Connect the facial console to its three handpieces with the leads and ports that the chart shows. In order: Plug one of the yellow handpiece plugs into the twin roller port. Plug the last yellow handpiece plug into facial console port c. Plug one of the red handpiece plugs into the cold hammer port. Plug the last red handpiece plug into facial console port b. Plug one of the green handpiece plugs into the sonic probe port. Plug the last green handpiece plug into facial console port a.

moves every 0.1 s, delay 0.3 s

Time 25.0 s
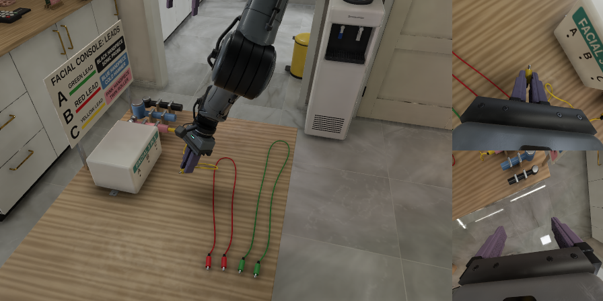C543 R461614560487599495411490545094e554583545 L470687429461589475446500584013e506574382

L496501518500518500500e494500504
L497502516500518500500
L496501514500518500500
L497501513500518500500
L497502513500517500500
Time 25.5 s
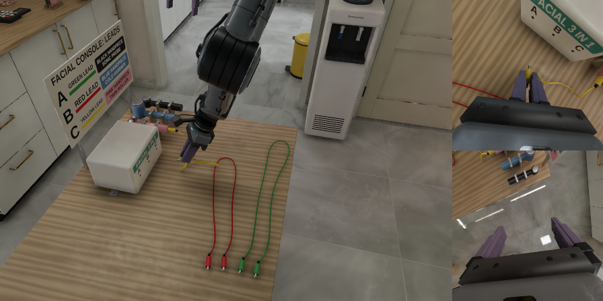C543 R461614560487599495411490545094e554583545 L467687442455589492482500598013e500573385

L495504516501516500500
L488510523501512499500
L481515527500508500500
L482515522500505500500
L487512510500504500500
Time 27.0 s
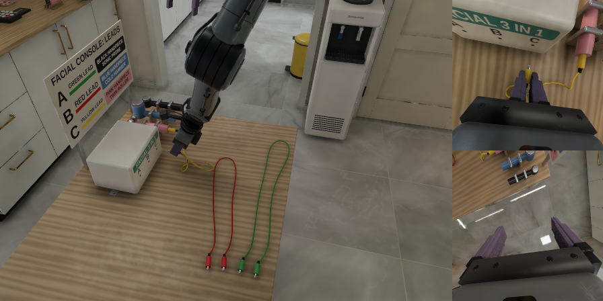C543 R461614560487599495411490545094e554583545 L457695459456589512525500597013e494578395

L487500503
L490500502
L492500502
L492499503
L492499503
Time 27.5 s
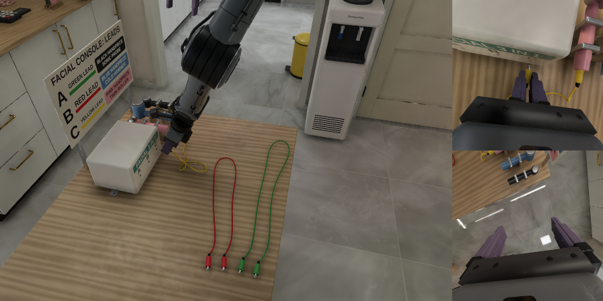C543 R461614560487599495411490545094e554583545 L449695461456589512525500597013e492578398

L492499502500501500500
L490499502
L488498503
L487498503500499501500
L486497504
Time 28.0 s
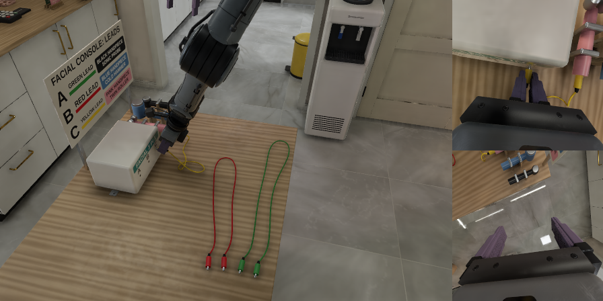C543 R462614559487599495411490545094e554583545 L446695462457589512526500596013e491578399

hold
hold
hold
L493498502
L496498501
L500499500
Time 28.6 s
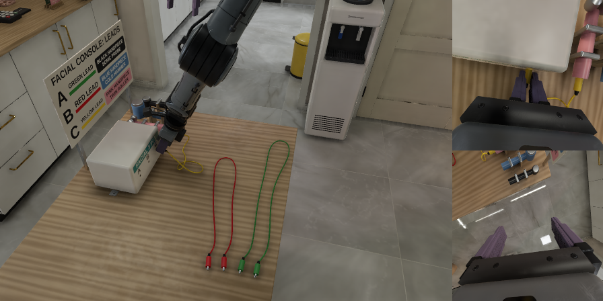C543 R462615559487599495411490545094e554583545 L445696462458590511526500597013e491578400

L503499499
hold
hold
hold
L503500499500500500520
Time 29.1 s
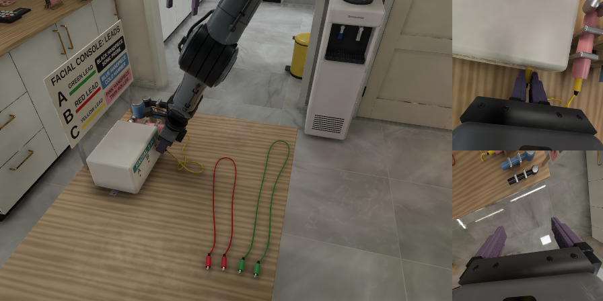C543 R461614560487599495411490545094e554583545 L445695462456589512526500597013e491578400

hold
hold
hold
hold
hold
hold
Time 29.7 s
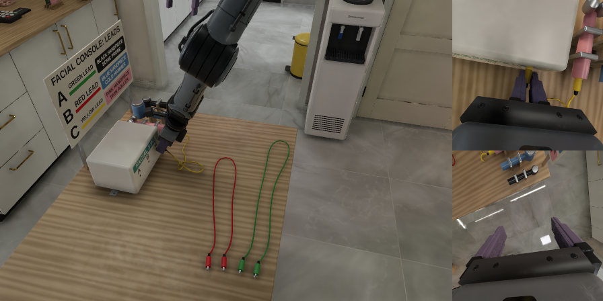C543 R461614560486599495411490545094e554583545 L445695462456589512526500597013e491578400

hold
L502496500
L506489499500499500500
L511479495500498500500
L517470490500497500500
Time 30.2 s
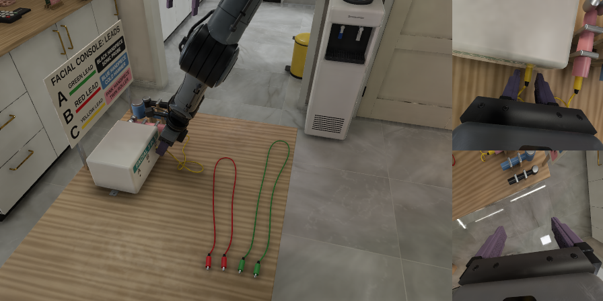C543 R461614560487599495411490545094e554583545 L446695462456589512526500597033e491578399

L520468483500495500500
L522473475500494500500
L520482473500490500500
L513491478500485500500
L509497481500482500500
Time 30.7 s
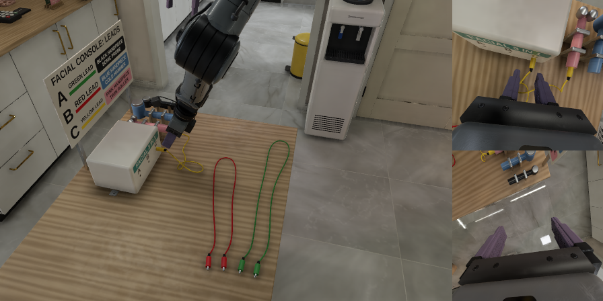C543 R461614560487599495411490545094e554583545 L454681456455589509519500598033e491570389

L509500478500481500500
L510502473500482500500
L511504469499482500500
L511504467499481500500
L512505466500481500500
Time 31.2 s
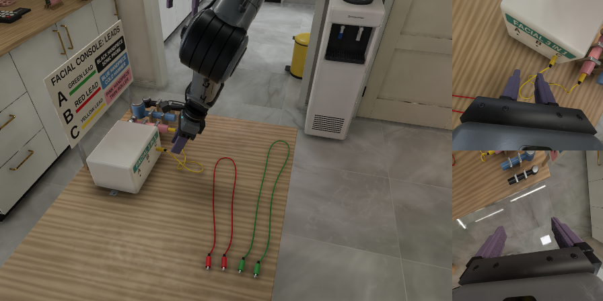C543 R461614560487599495411490545094e554583545 L461678443455589495489500599033e494565381

L513505466500482500500
L513505466500482500500
L513505467500481500500
L513504467499481500500
L513504467499482500500
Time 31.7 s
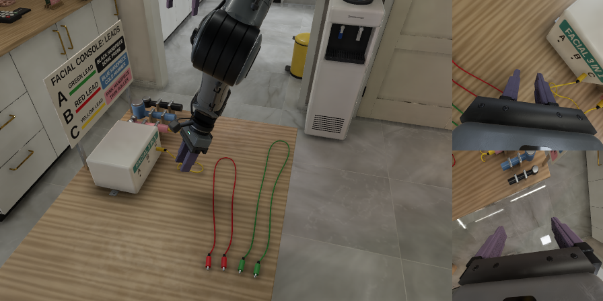C543 R461614560487599495411490545094e554583545 L468680424459589480455500589033e499564377

L513505466500482500500
L513505466500481500500
L514505467500481500500
L514505468500482500500
L514505468500482500500
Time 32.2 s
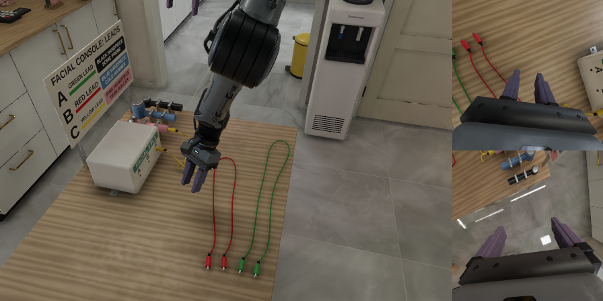C543 R461614560487599495411490545094e554583545 L475682407468589467429500570033e506562372

L512504471500481500500
L510504476499481500500
L509504481499482499500
L508504485500482499500e521512502
L507507480500484500500
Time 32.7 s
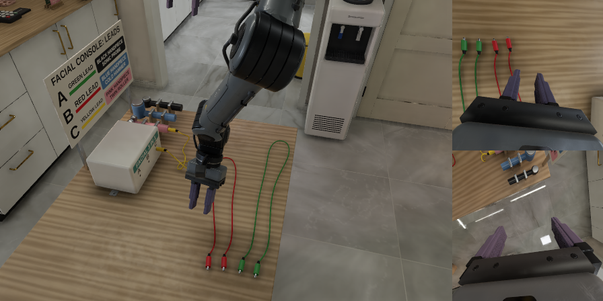C543 R461614559487599495411490545094e554583545 L482685388483589458407499537033e514561368

L510514470500489500500
L508517470500493500500
L506517479500495500500
L502512491500496501500
L500505497
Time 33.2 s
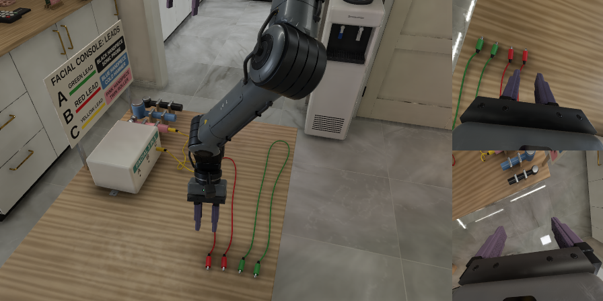C543 R461614560486599495411490545094e554584545 L487690375496589454400500510033e523566369

hold
hold
hold
L500503497
L500507493
L500512489
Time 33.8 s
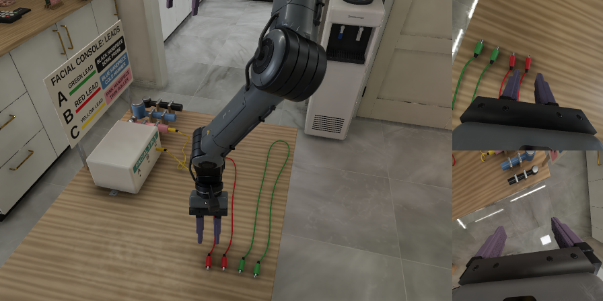C543 R461614560487599495411490545094e554584546 L488695371497589454400500505033e523568370

L499515487
L499517488
L499517490
L500514494
L500509497
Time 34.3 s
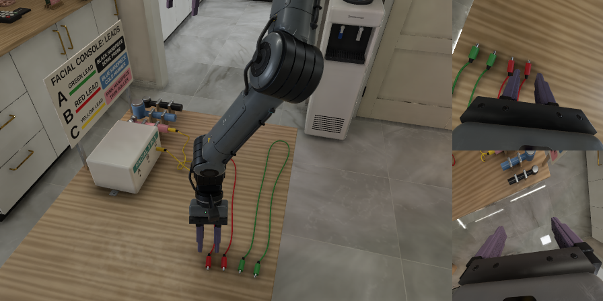C543 R461614560487599495411490545094e554584546 L488700367498589454400500505033e523570372

L500505498
hold
hold
hold
L500499500500500499468
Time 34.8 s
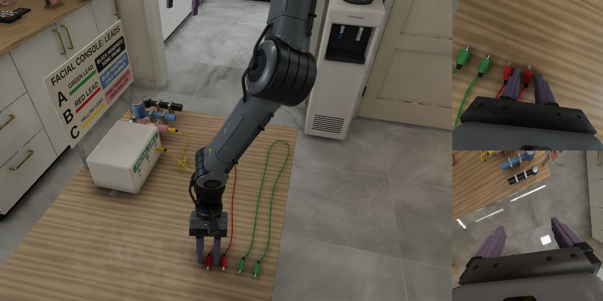C543 R461614560487599495411490545094e554584546 L488706364497589454400500505033e522575376

hold
hold
hold
hold
hold
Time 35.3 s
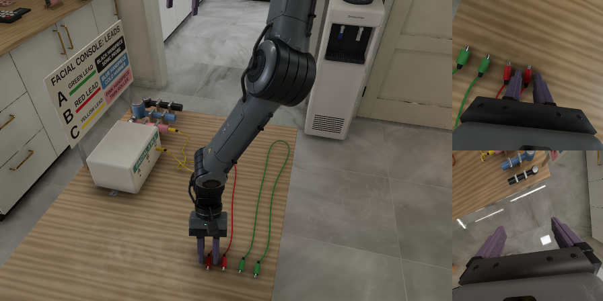C543 R461614560487599495411490545094e554584546 L488706364498589454400500505020e522575376

L500496501
L500488502500502500500
L499477505500504500500
L499466511500505500500
L498464521500506500500
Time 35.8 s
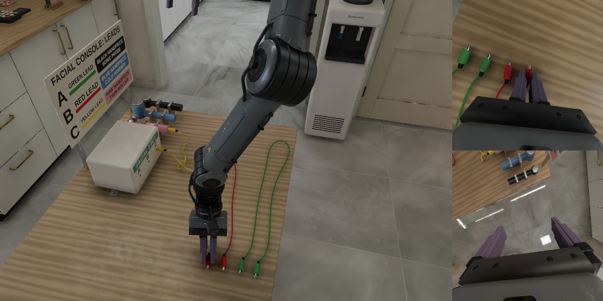C543 R461614560487599495411490545094e554584546 L488705364498589454400500505013e522574376

L498470530500508500500
L497481533500511500500
L497490530499515500500
L496496533500518500500
L495499542500519500500
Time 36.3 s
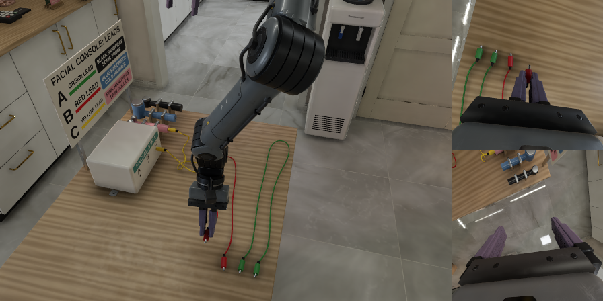C543 R461614560487599495411490545094e554584545 L487688375492589455402500518013e521562367

L495500550500518500500
L495501554500518500500
L495501553500519500500
L495501553501519500500
L495500554501519500500
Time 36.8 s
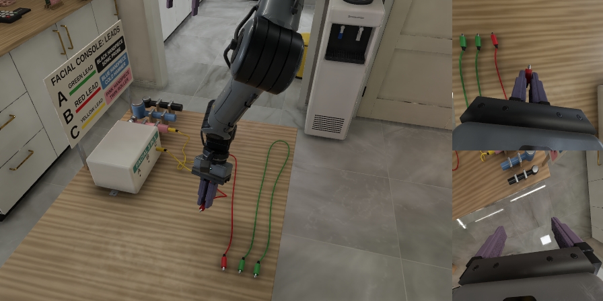C543 R461614560487599495411490545094e554584546 L485686398477589460413500550013e514564369

L495500554500519500500
L495501553500518500500
L496501554500518500500
L496501554501519500500
L496500554501519500500
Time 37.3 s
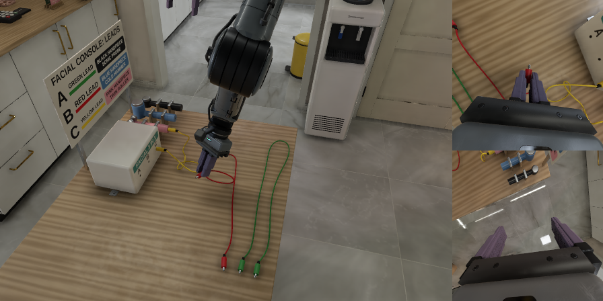C543 R461614560487599495411490545094e554584546 L482687428464589471437500578013e505572380

L496500553500519500500
L496501554500518500500
L496501555500518500500
L497500554500519500500
L497500551500519500500
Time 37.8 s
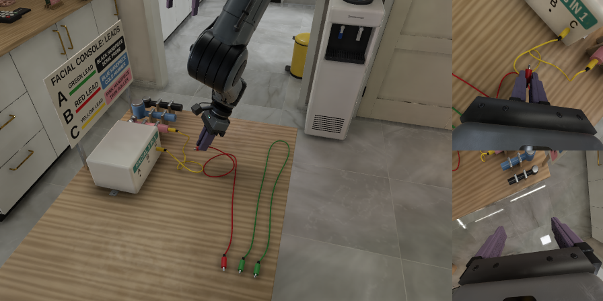C543 R461614559487599495411490545094e554584546 L480687455457589484466500594013e496579395

L497501546501518500500
L497502539501518500500
L496503531500517500500
L491507529500514499500
L485513532500509499500
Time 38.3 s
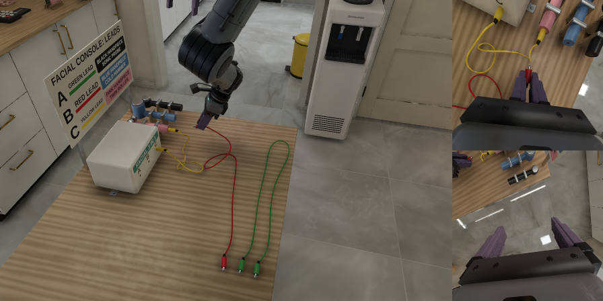C543 R461614560487599495411490545094e554584546 L478688484454589500501500600013e490584413

L482515528500505500500
L484514517500504500500
L489510506
L495504501501501500500
hold
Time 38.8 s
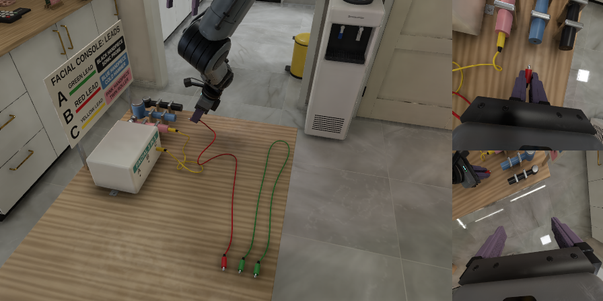C543 R461614560487599495411490545094e554584546 L472693501455589510523500597013e488586426

hold
hold
L494500502
L487500503
L484500504
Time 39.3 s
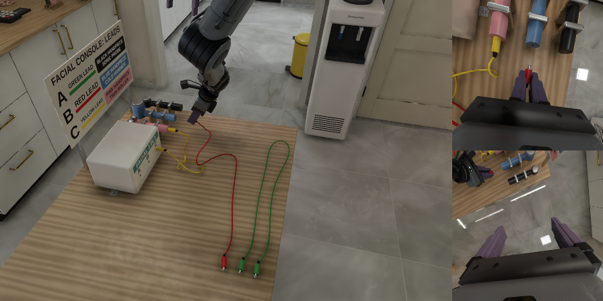C543 R461614560487599495411490545094e554584546 L469695503455589512526500597013e488586428

L485500503499500500500
L489500503
L491500503
L492500502
L491499502
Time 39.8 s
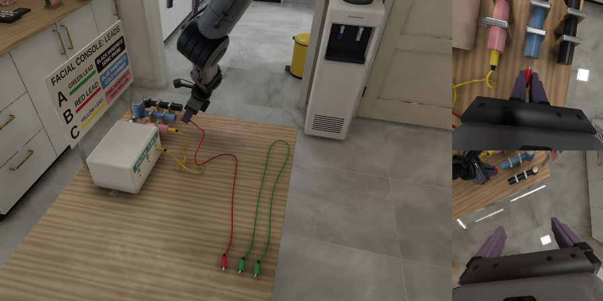C543 R461614560487599495411490545094e554584546 L462695504455589512526500597013e487586430

L492499502
L492499502
L491499503
L489498503
L488498503
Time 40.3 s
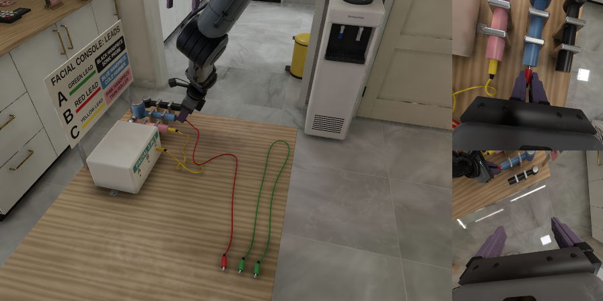C543 R462614559487599495411490545094e554584545 L458696505456589511526501597013e486586432

L487498504
L488498503
hold
hold
L493498502
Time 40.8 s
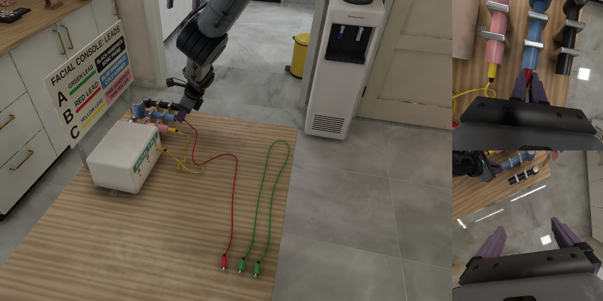C543 R462615559487599495411490545094e554584545 L457696506457590511526501597013e486586433

L497499501
L500499500
L503499500
L503500499
hold
hold
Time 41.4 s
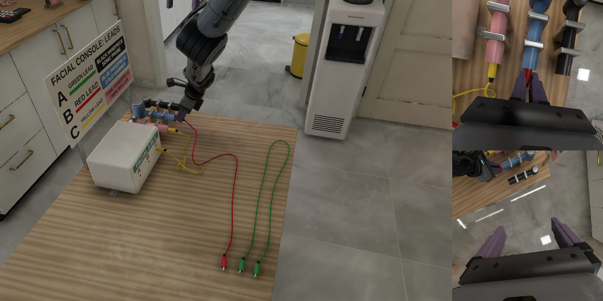C543 R461614560487599495411490545094e554584546 L457696506456589511526501597013e486586433

L503500499500500500520
hold
hold
hold
hold
hold
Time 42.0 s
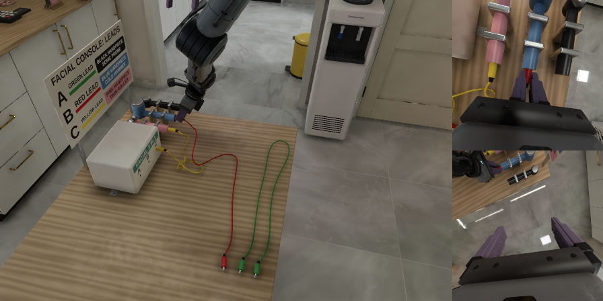C543 R461614560486599495411490545094e554584546 L457695506455588512525500597014e486586432

L503496500
L506489499
L511479495500498500500
L516469490500496500500
L520467481500495499500
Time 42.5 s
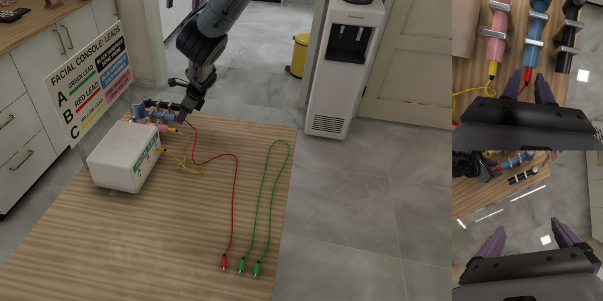C543 R461614560487599495411490545094e554584545 L458695505455589512525500597033e486586432

L521472471500495500500
L518481467500491500500
L513491471500486500500
L509498470500482500500
L509502460499481500500
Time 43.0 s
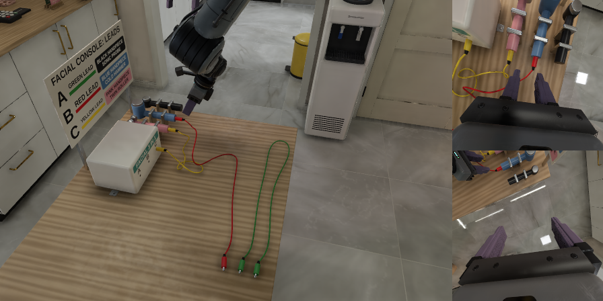C543 R461614560487599495411490545094e554584545 L467680497454589509519500598033e484581417

L511504452499481500500
L511504449500481500500
L512505448500481500500
L512505448500482500500
L512505449500482500500
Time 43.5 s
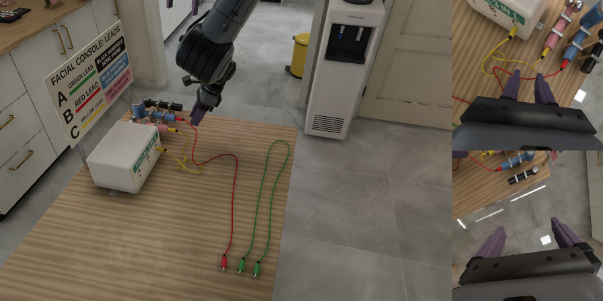C543 R461614560487599495411490545094e554584545 L473678479454589495490500600033e490580404

L512505448500481500500e521492472
L512505448500481500500
L513505448500482500500
L512504449500482500500
L513504449499481500500
